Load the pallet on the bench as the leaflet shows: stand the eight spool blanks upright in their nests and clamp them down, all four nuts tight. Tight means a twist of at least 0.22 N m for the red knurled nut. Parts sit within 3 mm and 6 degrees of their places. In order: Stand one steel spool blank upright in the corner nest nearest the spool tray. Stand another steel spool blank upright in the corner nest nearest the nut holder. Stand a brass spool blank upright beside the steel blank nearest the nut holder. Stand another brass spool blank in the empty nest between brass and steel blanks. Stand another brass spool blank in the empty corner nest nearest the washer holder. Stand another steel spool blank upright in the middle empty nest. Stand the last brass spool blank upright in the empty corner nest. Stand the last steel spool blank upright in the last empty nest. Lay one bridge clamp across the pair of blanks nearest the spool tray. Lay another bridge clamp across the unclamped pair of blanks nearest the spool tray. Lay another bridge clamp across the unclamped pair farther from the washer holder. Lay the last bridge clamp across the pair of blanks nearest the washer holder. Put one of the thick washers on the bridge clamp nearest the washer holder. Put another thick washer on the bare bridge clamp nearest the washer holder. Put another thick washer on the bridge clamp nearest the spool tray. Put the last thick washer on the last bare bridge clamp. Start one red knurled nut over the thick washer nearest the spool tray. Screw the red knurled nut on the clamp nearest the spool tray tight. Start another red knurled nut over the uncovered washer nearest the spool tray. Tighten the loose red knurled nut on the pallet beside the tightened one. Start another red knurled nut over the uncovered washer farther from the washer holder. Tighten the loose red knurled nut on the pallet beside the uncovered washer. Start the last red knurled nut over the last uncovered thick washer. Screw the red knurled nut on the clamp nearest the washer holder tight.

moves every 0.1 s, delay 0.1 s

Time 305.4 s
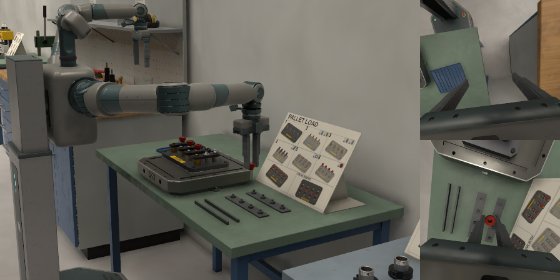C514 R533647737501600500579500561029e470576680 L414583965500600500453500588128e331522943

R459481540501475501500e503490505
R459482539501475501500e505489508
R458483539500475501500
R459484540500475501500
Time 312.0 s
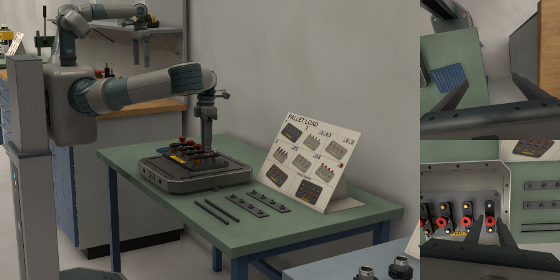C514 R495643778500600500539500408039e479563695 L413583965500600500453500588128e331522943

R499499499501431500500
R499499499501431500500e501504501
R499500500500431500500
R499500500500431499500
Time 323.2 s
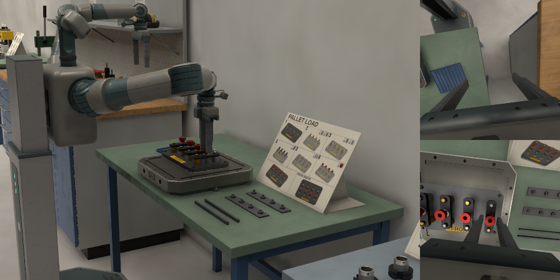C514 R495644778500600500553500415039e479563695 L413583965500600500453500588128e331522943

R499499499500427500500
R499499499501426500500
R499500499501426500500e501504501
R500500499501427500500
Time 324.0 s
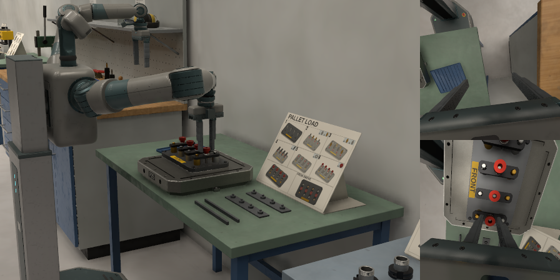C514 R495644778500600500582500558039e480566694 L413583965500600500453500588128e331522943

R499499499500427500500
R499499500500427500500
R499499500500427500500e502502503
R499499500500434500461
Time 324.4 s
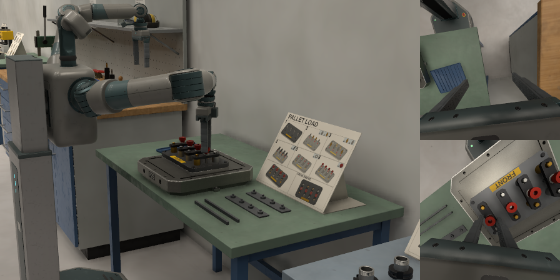C514 R495644778500600500513500599039e480568694 L413583965500600500453500588128e331522943

R499499499500472500500
R499499500500515500500
R499499499500549500500e500495502
R499499499500565500500
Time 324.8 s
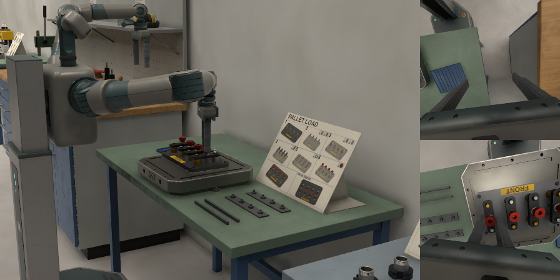C514 R495644778500600500489500599029e480568694 L414583965500600500453500588128e331522943

R499499499500571500500
R499499499500573500500
R499499499500573500500e500495502
R499499499500574500500
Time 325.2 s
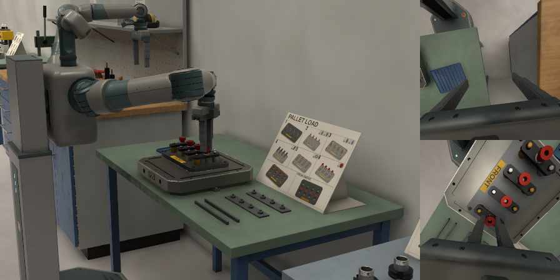C514 R495644778500600500562500579029e480567694 L413583965500600500453500588128e331522943

R499499499500574500500
R499499499500574500500e501496504
R499499499500573500500
R499499499500573501500e500493503
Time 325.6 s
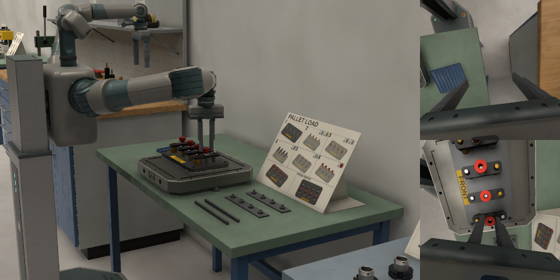C514 R495644778500600500600500509029e480566694 L414583965500600500453500588128e331522943

R499499499500573501500
R498499499500574501500
R498499499500574501500e500495502
R498499499500574500500
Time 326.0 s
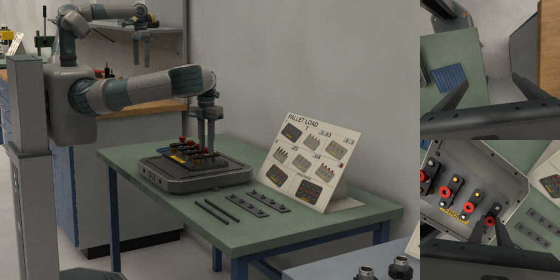C514 R495644778500600500574500433029e479564695 L413583965500600500453500588128e331522943

R498499499500573500500e500494502
R498499499500573500500
R498499499501573500500e499493502
R498499499501574500500
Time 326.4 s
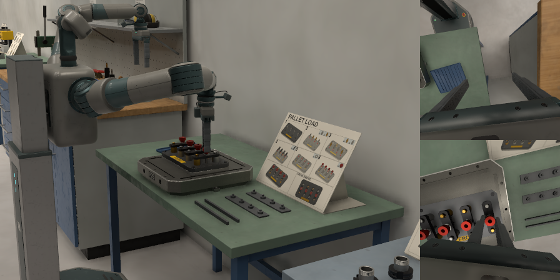C514 R495644778500600500502500400029e479563695 L414583965500600500453500588128e331522943

R498499499501574500500
R498499500501574500500e500495502
R498499500501573500500
R498499500501570500500
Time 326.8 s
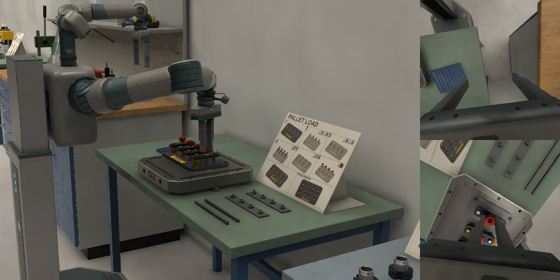C514 R495644778500600500428500430029e479561695 L414583965500600500453500588128e331522943

R498499500501551500500e500497503
hold
hold
hold
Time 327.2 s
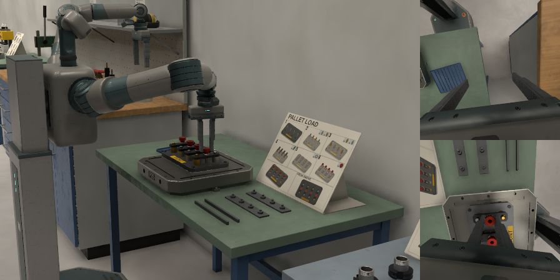C514 R495644778500600500403500476029e479560696 L414583965500600500453500588128e331522943

hold
hold
R498499500501478500510
R498499500500456500500e501502499
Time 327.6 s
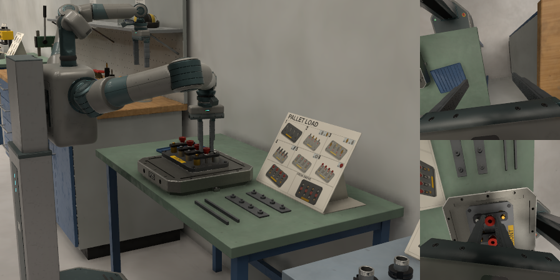C514 R495644778500600500403500477029e479560696 L414583965500600500453500588128e331522943

R499499500500438500500
R500499500500431500500
R500499500500429500500e502505500
R500499499500428500500
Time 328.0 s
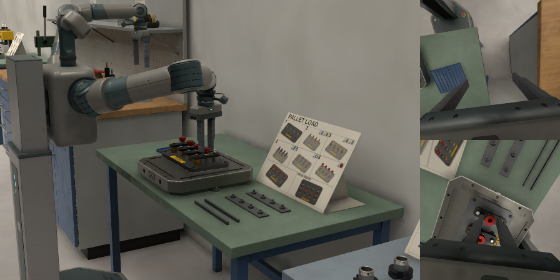C514 R495644778500600500437500423039e479561696 L413583965500600500453500588128e331522943

R499499499501428500500e500503498
R499499499501428500500
R499499499501428500500
R499499500500428500500e502504501
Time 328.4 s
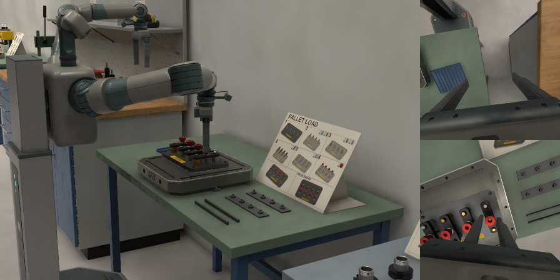C514 R495644778500600500511500401039e479562695 L413583965500600500453500588128e331522943

R499499500500428500500
R499499500500429499500
R499499499500429500500e501502500
R499499499500428500500
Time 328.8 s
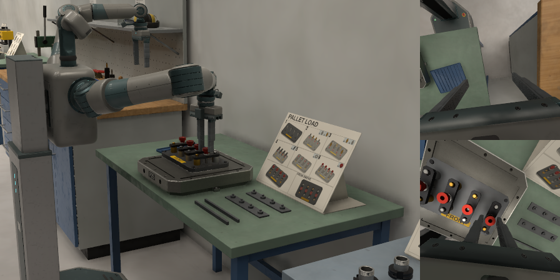C514 R495644778500600500579500439039e480564695 L413583965500600500453500588128e331522943

R500500499500428500500
R500500500500428500500e502504501
R500499500500428500500
R499499500500428500500
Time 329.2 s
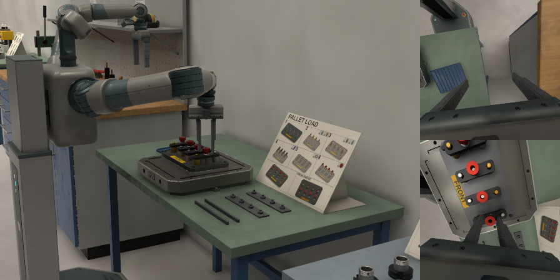C514 R495644778500600500599500514039e480566695 L413583965500600500453500588128e331522943

R499499499500428500500e501503500
R499499499500428500500
R499499499500428500500
R499499499500428500500e501503500
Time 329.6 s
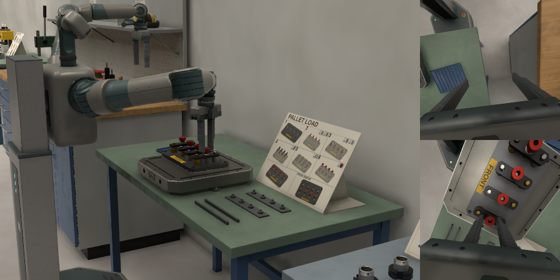C514 R495644778500600500558500581039e480567695 L413583965500600500453500588128e331522943

R499499500500429500500
R499499500500436500461
R499499500500473500500e501500501
R499500499500515500500
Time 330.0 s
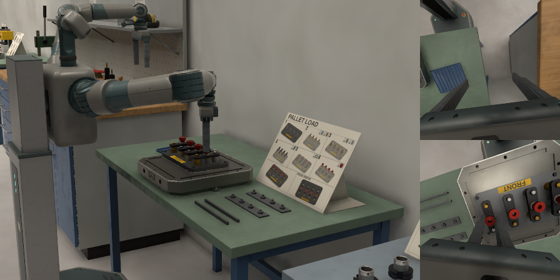C514 R495644778500600500488500599028e480568694 L413583965500600500453500588128e331522943

R499500499500548500500
R499500499500564500500e500495502
R499500499500570500500
R499500499500571500500
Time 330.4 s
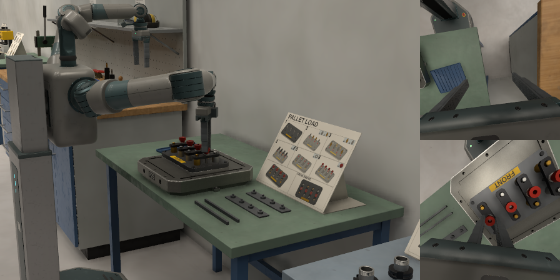C514 R495644778500600500534500594028e480568694 L413583965500600500453500588128e331522943

R499500499500571500500e500495501
R499500499500572500500
R499500499500572500500
R499500499500572500500e500495501
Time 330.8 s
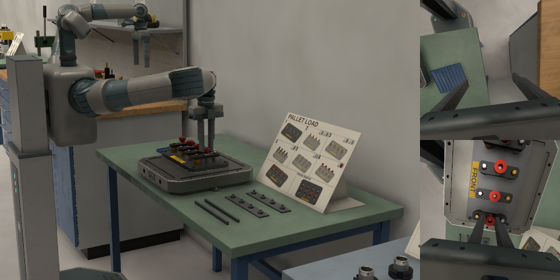C514 R495644778500600500591500541028e480566695 L413583965500600500453500588128e331522943

R499500499500572500500
R499500499500572500500
R499499499500572500500e500495502
R498499499500572500500
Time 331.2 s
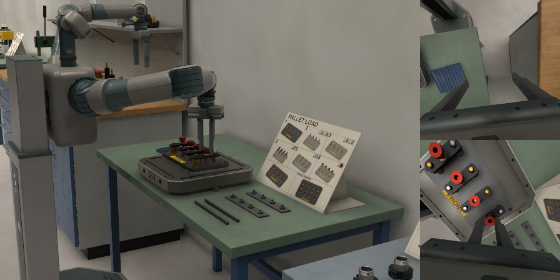C514 R495644778500600500593500463028e480565695 L413583965500600500453500588128e331522943

R498499499500572500500
R498499499500572500500e500495501
R498499499500572500500
R498499499501572500500e499493502
